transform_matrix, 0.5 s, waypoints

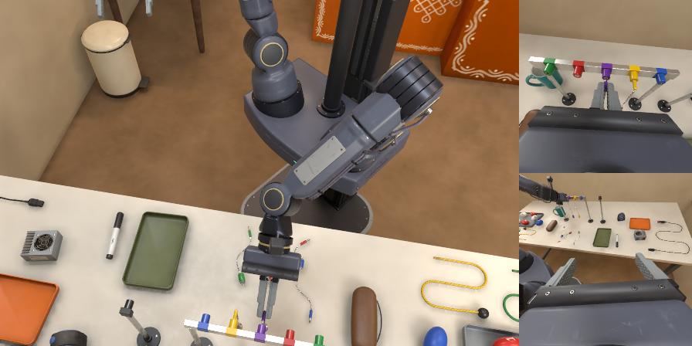R 358 -412 402, 55 67 -50, 77 -64 -1, 110. L 591 338 218, 67 49 -56, 58 -81 0, 6. Camera 783 520 1090, -39 -41 -83, -72 69 0
right matrix: 0.327 0.768 0.551 0.358 0.382 -0.641 0.666 -0.412 0.864 -0.007 -0.503 0.402; gripper: 0.110
left matrix: 0.452 0.584 0.674 0.591 0.323 -0.811 0.487 0.338 0.831 -0.002 -0.556 0.218; gripper: 0.006

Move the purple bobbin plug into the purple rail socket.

right matrix: 0.326 0.767 0.552 0.358 0.383 -0.641 0.665 -0.412 0.864 -0.006 -0.503 0.402
left matrix: 0.450 0.583 0.676 0.595 0.325 -0.812 0.485 0.340 0.832 0.001 -0.555 0.219; gripper: 0.000
